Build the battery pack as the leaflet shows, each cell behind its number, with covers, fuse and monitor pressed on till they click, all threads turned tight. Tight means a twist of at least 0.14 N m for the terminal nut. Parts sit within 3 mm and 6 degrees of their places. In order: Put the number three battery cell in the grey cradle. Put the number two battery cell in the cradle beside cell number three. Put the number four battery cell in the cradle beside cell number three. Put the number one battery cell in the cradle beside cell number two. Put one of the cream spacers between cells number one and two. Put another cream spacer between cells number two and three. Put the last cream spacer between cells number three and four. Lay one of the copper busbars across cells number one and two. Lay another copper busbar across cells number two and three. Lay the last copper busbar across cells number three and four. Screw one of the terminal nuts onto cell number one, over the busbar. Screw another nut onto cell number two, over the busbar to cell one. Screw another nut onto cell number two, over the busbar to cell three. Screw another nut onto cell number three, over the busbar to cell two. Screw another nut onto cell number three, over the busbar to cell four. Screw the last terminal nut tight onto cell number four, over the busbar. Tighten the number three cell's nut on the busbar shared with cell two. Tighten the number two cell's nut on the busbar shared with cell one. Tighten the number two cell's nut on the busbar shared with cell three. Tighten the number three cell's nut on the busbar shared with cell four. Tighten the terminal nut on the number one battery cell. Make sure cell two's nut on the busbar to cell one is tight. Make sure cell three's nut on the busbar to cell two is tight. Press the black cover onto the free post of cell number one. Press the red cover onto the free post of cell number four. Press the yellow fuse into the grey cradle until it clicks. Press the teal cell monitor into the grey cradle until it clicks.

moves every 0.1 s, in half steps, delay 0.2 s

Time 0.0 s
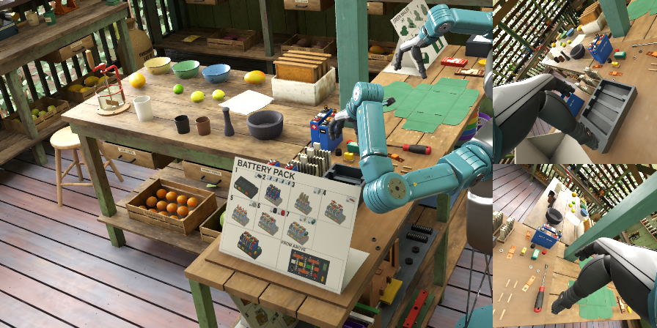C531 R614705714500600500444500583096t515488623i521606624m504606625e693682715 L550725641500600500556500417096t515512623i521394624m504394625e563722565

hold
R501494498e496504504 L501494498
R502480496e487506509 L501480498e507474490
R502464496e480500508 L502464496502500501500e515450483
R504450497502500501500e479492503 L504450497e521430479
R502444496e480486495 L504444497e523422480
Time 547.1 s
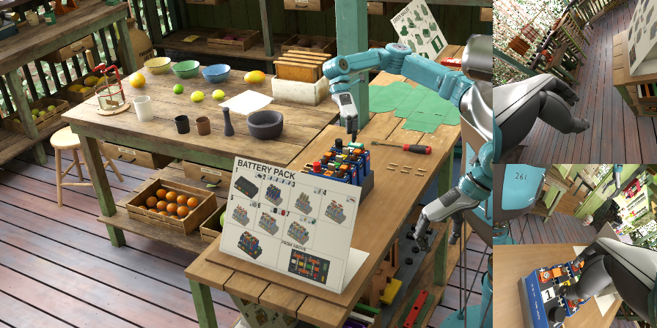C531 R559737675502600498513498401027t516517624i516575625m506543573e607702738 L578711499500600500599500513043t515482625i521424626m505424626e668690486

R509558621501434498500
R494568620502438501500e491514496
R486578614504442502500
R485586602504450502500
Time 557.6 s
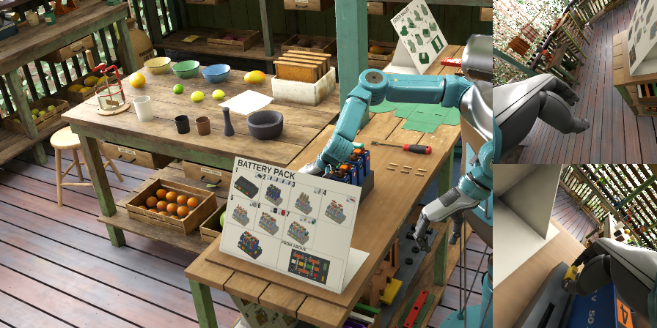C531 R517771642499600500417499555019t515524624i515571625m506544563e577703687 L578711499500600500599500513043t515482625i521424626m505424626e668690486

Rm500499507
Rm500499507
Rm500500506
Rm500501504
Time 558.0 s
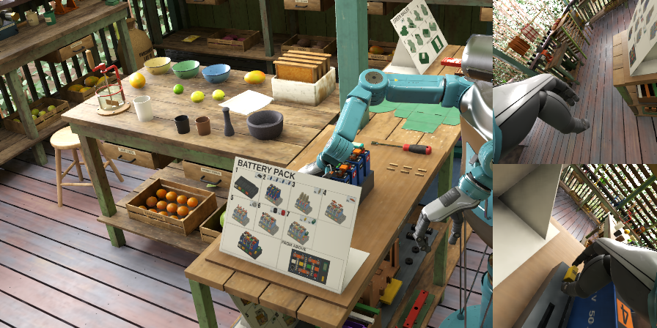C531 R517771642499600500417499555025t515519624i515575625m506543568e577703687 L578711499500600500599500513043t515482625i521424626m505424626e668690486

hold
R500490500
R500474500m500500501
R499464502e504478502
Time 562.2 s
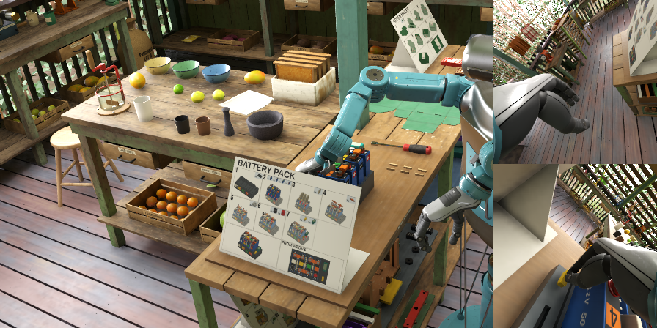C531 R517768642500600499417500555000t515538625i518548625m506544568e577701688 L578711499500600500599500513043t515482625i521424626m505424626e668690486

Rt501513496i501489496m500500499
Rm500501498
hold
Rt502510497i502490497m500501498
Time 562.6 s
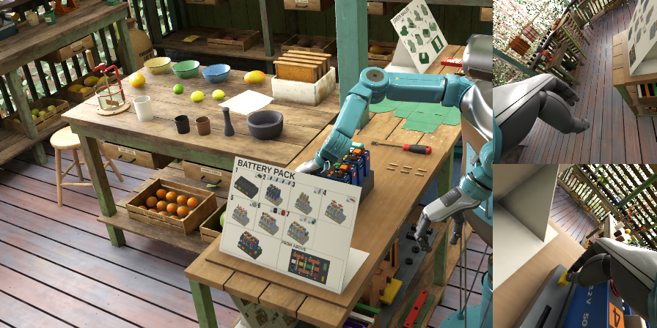C531 R517769642499600499417500555000t514541624i517551625m507544567e577702688 L578711499500600500599501513043t515482625i521424626m505424626e668690486

Rt502508497i501492497m500500499
Rt502507498i501494498m500500501
Rt501502500i500499500m500499504
Rt501504500i500498500m500499506
Rt502509497i501492497
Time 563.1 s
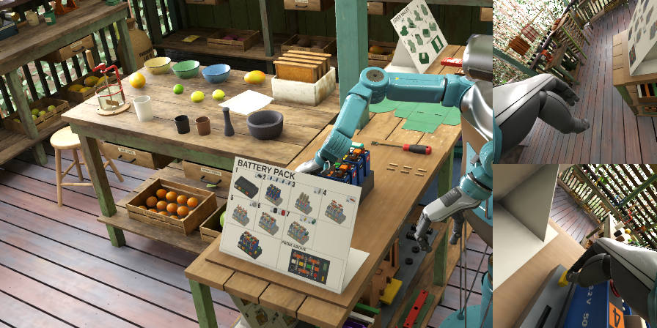C531 R517769642499600499417500555000t514541624i517550625m506545565e577702688 L578711499499600500599501513043t515482625i521424626m505424626e668690486

Rt502511496i502489496m500500499
R501522503t502512496i502488496m500500497
R501516503
R501510503m500500497
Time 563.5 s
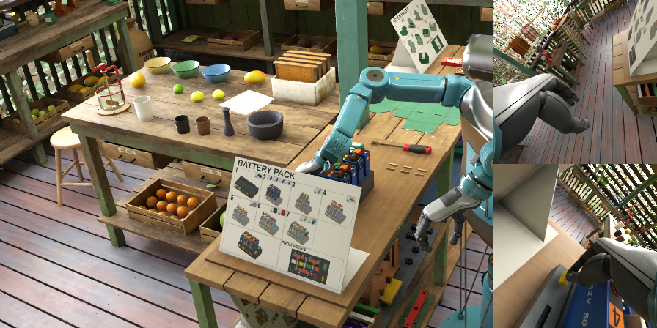C531 R517769642499600499417500555000t514541624i517551626m506544568e577702688 L579711499499600500599501513043t515482625i521424626m505424626e668690486

R500504504t502509497i502491497m500500497
R500498504t502508498i501492498m500501498
R501492503m500500501
R500484500t502510497i501491497m500500501
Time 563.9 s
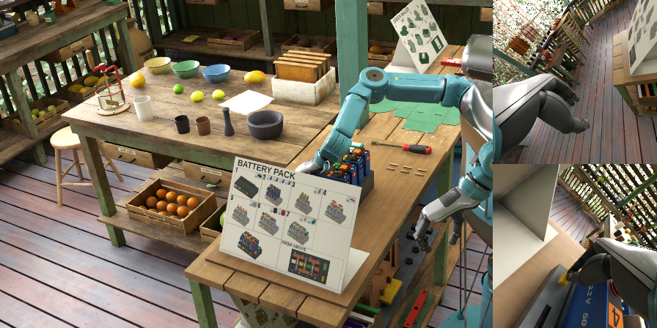C531 R517769642500600500417500555000t514541625i517551626m507544565e577702688 L578711499500600500599500513043t515482625i521424626m505424626e668690486

R500478500t502511496i502489496
R500484500i502489496m500501499
R500502500t502507497i501492497
R500514500t502503499i501497499m500500501
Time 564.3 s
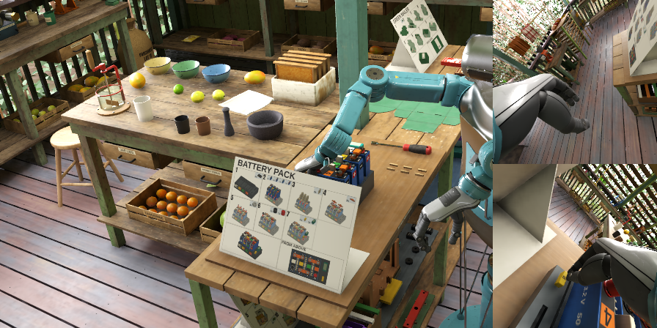C531 R517765642500600500417500555000t514542625i517551626m506544565e578700688 L578711499500600500599500513043t515482625i521424626m505424626e668690486

R500512500i501496499m500499502
Rt501504499m500499502
R500502500t501504498m500500502
Ri501496499
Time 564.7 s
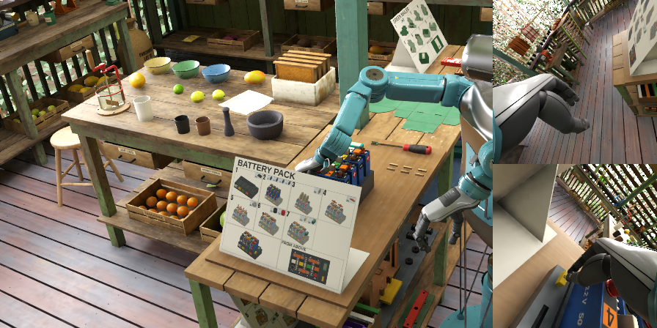C531 R517767642500600500417500555000t514541625i517552626m506544566e577701688 L578711499500600500599500513043t515482625i521424626m505424626e668690486

Rm500500501
hold
Rt501500500i500503501m500499503
Rt500485503i499518503m499498517
Rt499470503i500539502m498519545
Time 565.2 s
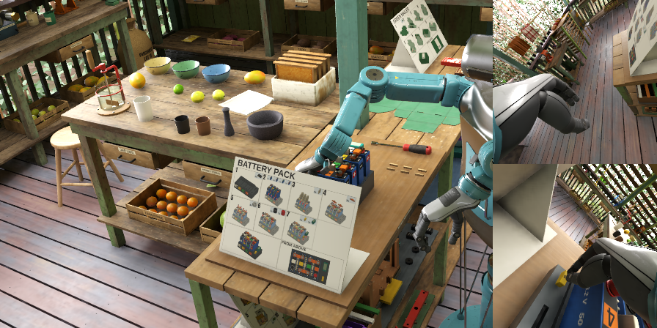C531 R517767642500600500417500555000t514541624i518551626m506544568e577701688 L578711499500600500599500513043t515482625i521424626m505424626e668690486

Rt500455500i503547498m498545552
Rt501464497i504535496m499556536
Rt501474495m500540512
Rt501488497i502511497m500518501
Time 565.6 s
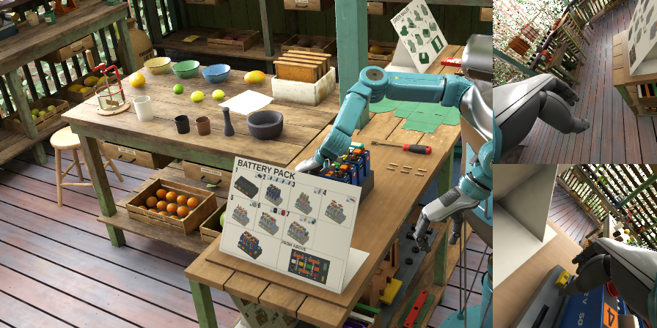C531 R517767642500600500417500555062t514504627i519592628m504571621e577701688 L578711499500600500599500513043t515482625i521424626m505424626e668690486

Rm500512499
Ri500506498
R500498500t500502501i500499501m500498500
R500480500t500508502i500492501m500489500e504480500
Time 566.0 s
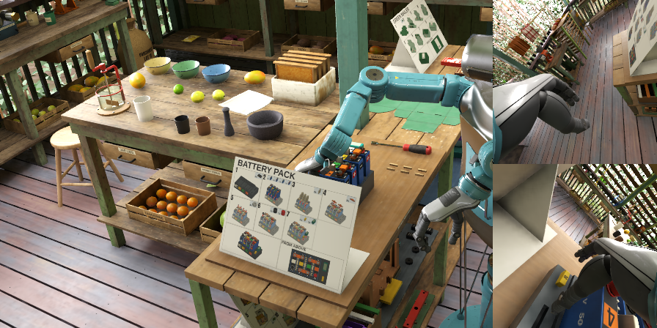C531 R517767642500600500417500555096t515487623i521605624m504603625e577701688 L578711499500600500599500513043t515482625i521424626m505424626e668690486

R499454502t500512502i500488501m500488500
R500422504t500513501i500495500m500495500
R501398512i500496500m500496500
R501384525t500498499i500499500m500499500
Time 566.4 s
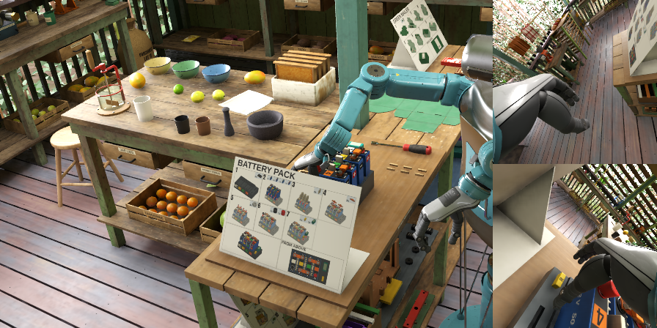C531 R517761643500600500417500555084t515496625i521595626m504594625e578698688 L578711499500600500599500513043t515482625i521424626m505424626e668689486

R503380539t500505501i500490501m500494500e525444530
R502390563t500499499i500498500m500499500e531446545
R503406584t500500499
R503436606
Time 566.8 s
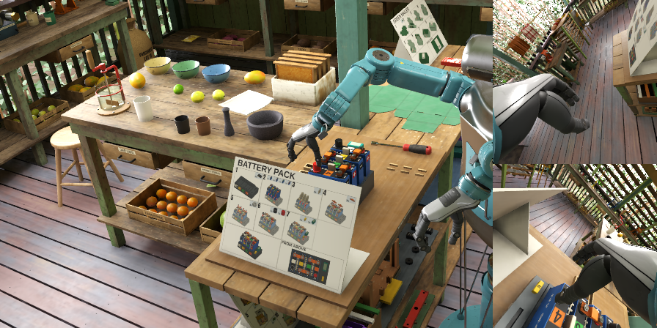C531 R517737649500600500417500555072t515502626i521589626m504590625e582688693 L578711499500600500599500513043t515482625i521424626m505424626e668690486

R504462618t499500500i500499500m500499500
R511488626t500513501i500491500m500495500
R520506626t500499500i500501500m500501500e549516594
R533524622t500498499i500503500e558520594
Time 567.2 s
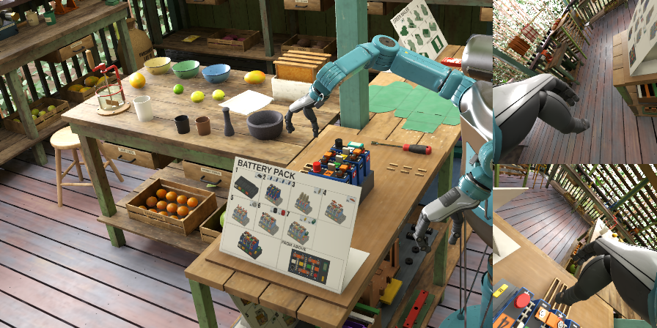C531 R518725671500600500417500555074t515502625i521590626m504590625e589683708 L578711499500600500599500513043t515482625i521424626m505424626e668690486

R546538614500498500500t500495499
R558550604
R566556595
R575560588
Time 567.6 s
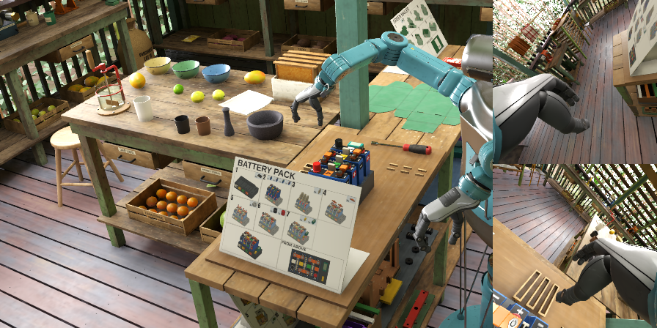C531 R526731696500600500416500554074t515502625i521591626m504591625e601688727 L578711499500600500599500513043t515482625i521424626m505424626e668690486

R580564582
R583568575501500498500
R584572569
R586574565
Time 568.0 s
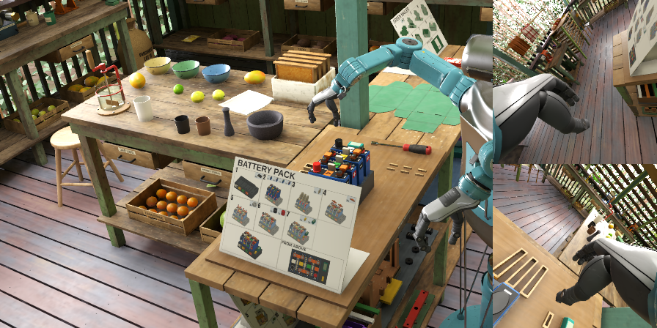C531 R541743714499600500416500554074t515502624i521591626m504592625e618700744 L578711499500600500599500513043t515482625i521424626m505424626e668690486

R588574561501500498500
R582576554e606570512
R572576544
R548568528
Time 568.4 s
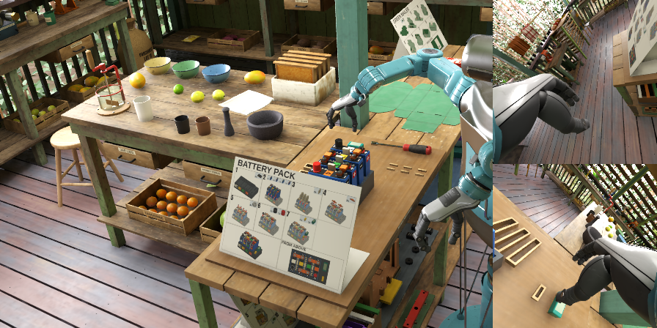C531 R559758727500600500416500554074t515502624i521591626m504592625e640715752 L578711499500600500599500513043t515482625i521424626m505424626e668690486

R527556518
R512534508
R504514502
hold
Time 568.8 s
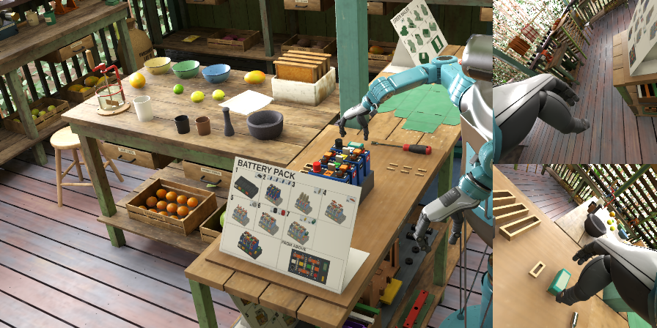C531 R568771733500600500416500554074t515502624i521591626m504592625e654724752 L578711499500600500599500513043t515482625i521424626m505424626e668690486

hold
hold
R499514502t500501500i500501500
R501526503t500505500i500499500m500498500
R502534501t500501500i500500499m500499500
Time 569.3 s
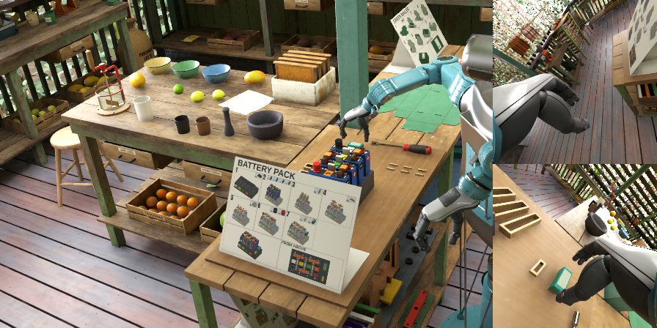C531 R568772733500600500416500554074t515502624i521591626m504592625e655724752 L578711499500600500599500513043t515482625i521424626m505424626e668689486

R500534500t500503500i500499500m500498500
R500530500t500498500m499500500
R500526500
R500516500
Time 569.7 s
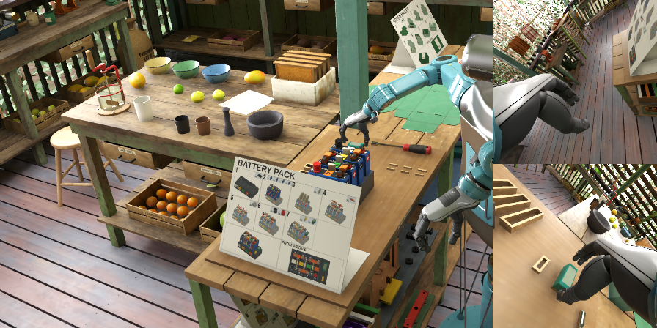C531 R568778733500600500416500554071t515505624i521591625m504590625e655724752 L578711499500600500599500513043t515482625i521424626m505424626e668689486

hold
Rm501500500
hold
hold
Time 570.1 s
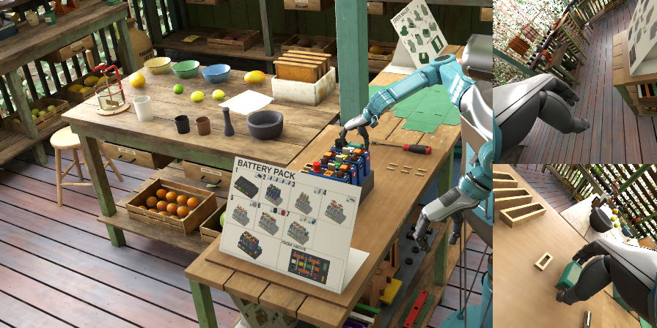C531 R568782733500600500416500554072t515503625i521590626m504590625e654724752 L578711499500600500599500513043t515482625i521424626m505424626e668689486

Rt500504500i500497500m500495500
hold
Rt500504500i500497500m500495500
Rt500504500i500497500m500495500
Rt500504500i500497500m500495500
Rt500504500i500497500m500495500
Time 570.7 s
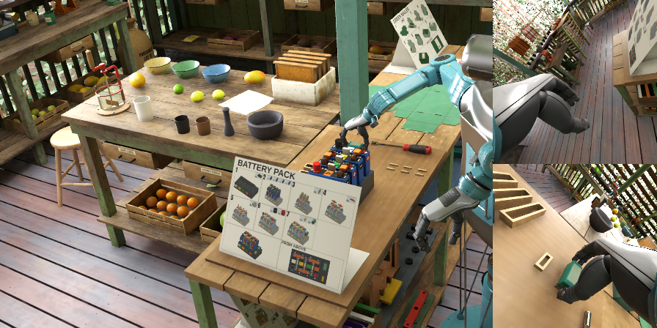C531 R568782733500600500416500554065t515507625i521587626m504585625e654724752 L578711499500600500599500513043t515482625i521424626m505424626e668689486

Rt500504500i500497500m500495500
Rt500504500i500496500m500499500
Rt500499500i500496500m500501500
Ri500496500
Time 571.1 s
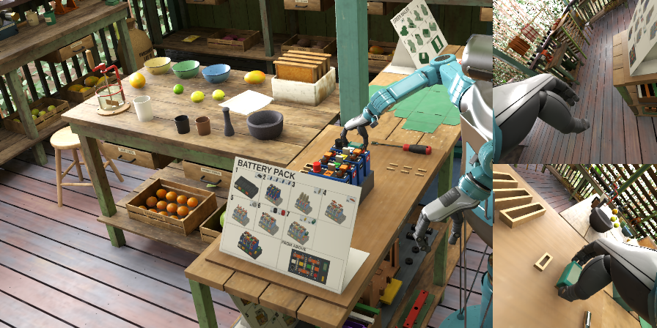C531 R568782733500600500416500554056t515511625i521584626m504580625e654724752 L578711499500600500599500513043t515482625i521424626m505424626e668689486

Ri500495500
Rt500504500i500498500m500498500
Rt500510499i500495499m500496499
Rt501516499i500491499m500495499
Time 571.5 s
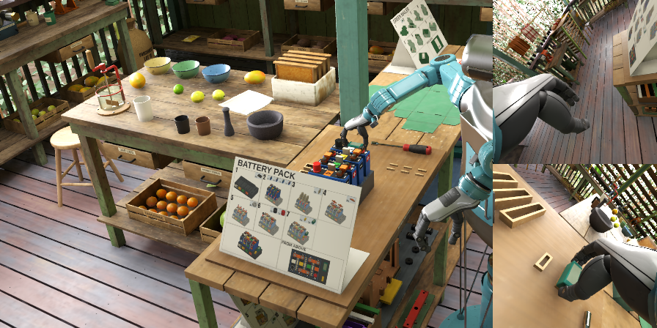C531 R568782733500600500416500554055t515510625i521580626m504581625e654724752 L578711499500600500599500513043t515482625i521424626m505424626e668689486

Rt501516498i500490498m500495499
Rt501517498i500489498m500493499
hold
Ri499489499
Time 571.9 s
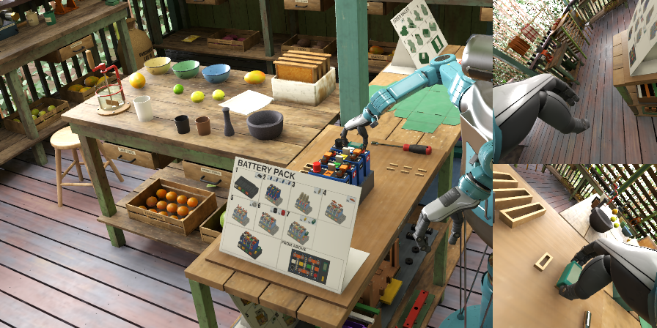C531 R568782733500600500416500554051t515513624i521579625m504580625e654724752 L578711499500600500599500513043t515482625i521424626m505424626e668689486

hold
hold
hold
hold
hold
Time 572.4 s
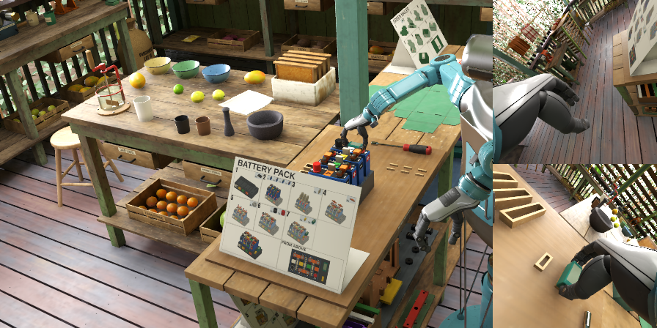C531 R568782733500600500416500554051t515513625i521579625m504579625e654724752 L578711499500600500599500513043t515482625i521424626m505424626e668689486

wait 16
R500480500
R498460499
R488440488
R474426476501500498500
R452416456502500496500
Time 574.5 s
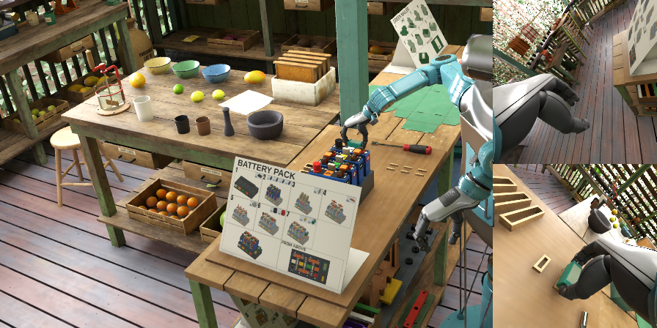C531 R568778733500600500416500554051t515513625i521579625m504579625e655723752 L578711499500600500599500513043t515482625i521424626m505424626e668689486

R436414439502502496500
R428414429503502495500
R426414423504500496500
R428416420504500496500
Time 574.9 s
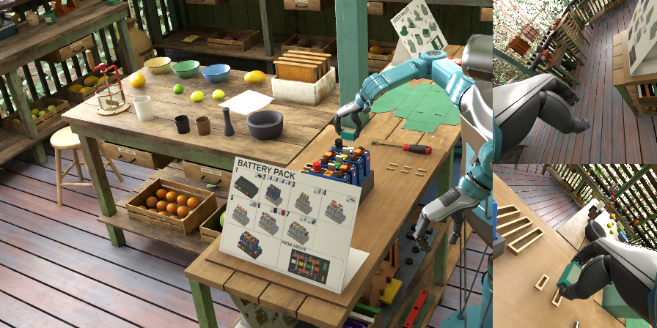C531 R560762725502600501416501555051t515513625i521579625m504579625e641716752 L578711499500600500599500513043t515482625i521424626m505424626e668689486

R430418416e396424444
R434422413502500496500e404424432
R438424409504500496500
R442428402504500496500t500517498
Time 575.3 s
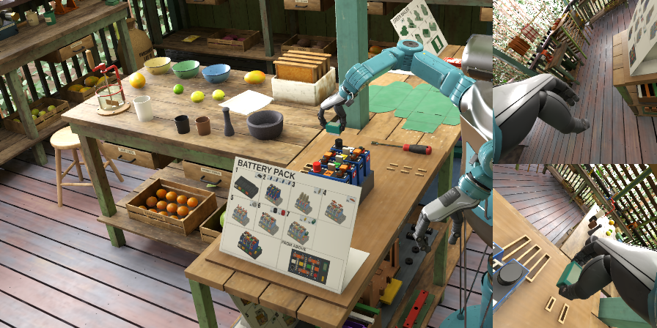C531 R545745708505600503417502555051t515513625i521579625m504579625e617701743 L578711499500600500599500513043t515482625i521424626m505424626e668689486

R445432395503500495500
R455442388503500495500
R465450382504500496500e440454387
R479464376504500496500e451460387
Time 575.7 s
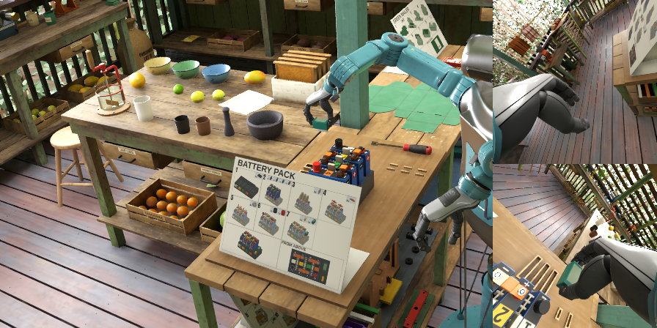C531 R533729688509599506417504555051t515513625i521579625m504579625e599688726 L578711499500600500599500513043t515482625i521424626m505424626e668689486

R491476370504500497500e458472386
R505500369502500496500e463490390
R510522371503500495500e471498392
R513554384
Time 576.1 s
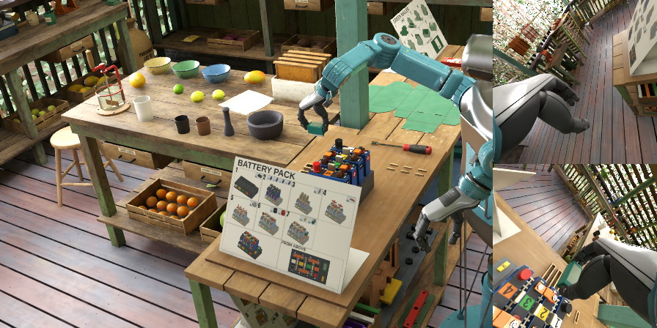C531 R528721663513599509417506556051t515513625i521579625m504579625e588680702 L578711499500600500599500513043t515482625i521424626m505424626e668689486

R512578399504500497500
R509602424
R507616445501500498500
R505622467e480556472
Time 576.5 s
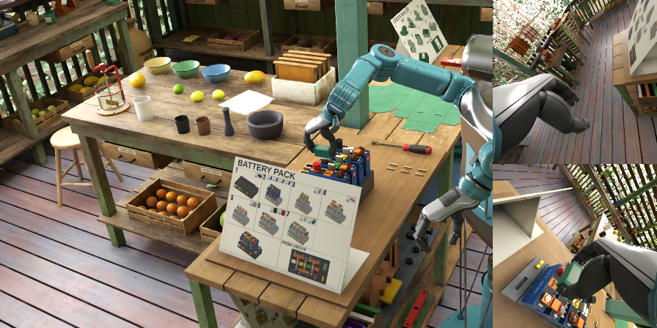C531 R531731639516598511418508556051t515513625i521579625m504579625e582683682 L578711499500600500599500513043t515482625i521424626m505424626e668689486

R503614481e485550481
R502590492
R501562498
R500532500
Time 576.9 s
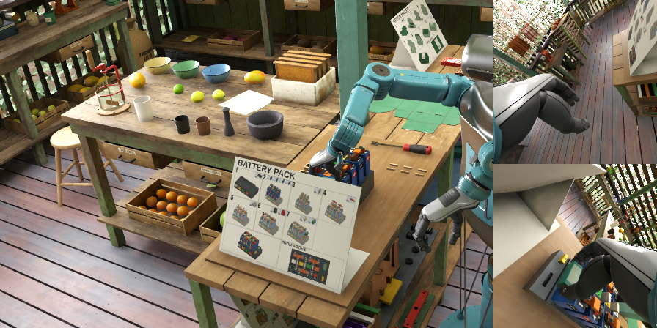C531 R532755630517598512418508556051t515513625i521579625m504579625e578694675 L578711499500600500599500513043t515482625i521424626m505424626e668690486

hold
hold
hold
hold
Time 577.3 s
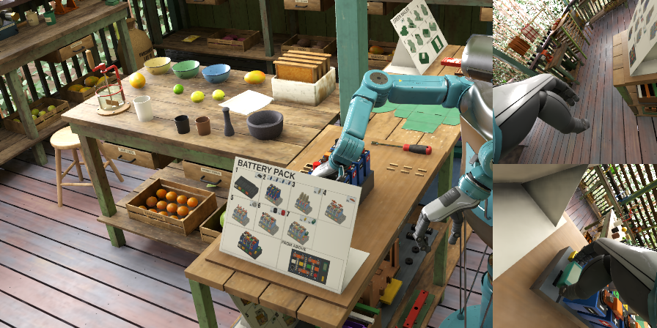C531 R532764630517598511418508556051t515513625i521579625m504579625e577699674 L578711499500600500599500513043t515482625i521424626m505424626e668690486

R497512501500500496500
R496524503501502494500
R497524501
R498516499
R498508499
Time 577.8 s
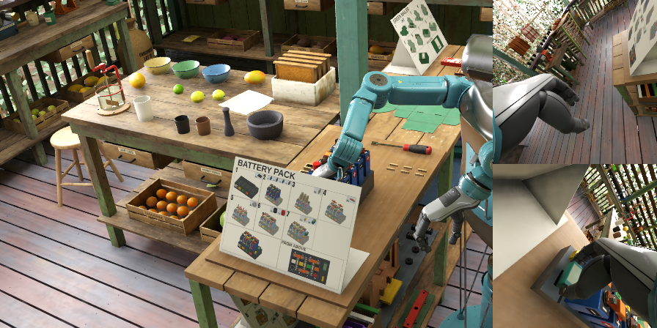C531 R532766630520597511418510557051t515513625i521579625m504579625e577700674 L578711499500600500599500513043t515482625i521424626m505424626e668690486

R496504500
R494500499
R494500499499498502500
R501502503494498513500
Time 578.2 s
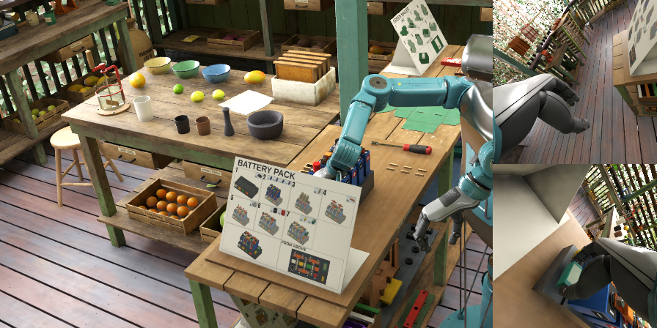C531 R531768630520597511418510557051t515513625i521579625m504579625e577702673 L578711499500600500599500513043t515482625i521424626m505424626e668690486

R510504507487498522500
R513506509483500525500
R512506508486500520500
R507504504492500512500
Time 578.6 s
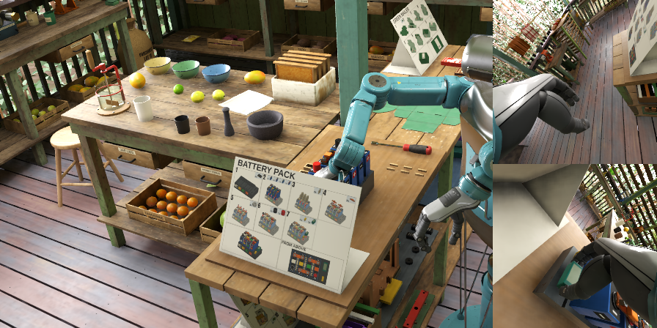C531 R531769630512599507417506556051t515513625i521578625m504579625e577701677 L578711499500600500599500513043t515482625i521424626m505424626e668690486

hold
hold
hold
R500508500t502525495i500485497m500492498
